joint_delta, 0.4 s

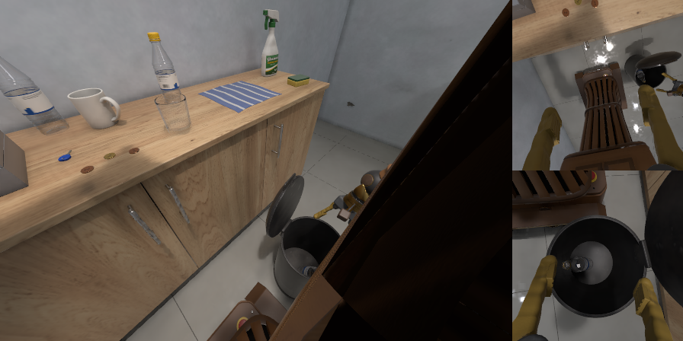R joints 158 125 -33 71 -70 -29 -111, 154 -430 475, 16 39 -91, 93 -37 0, 100. L joints 117 3 80 83 117 86 -103, 426 -59 1041, 0 0 -100, 0 -100 0, 100. Torso joints 357. Camera 145 -60 1004, 49 -53 -69, -72 -69 1

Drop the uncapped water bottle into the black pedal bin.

R243282638731664589491499
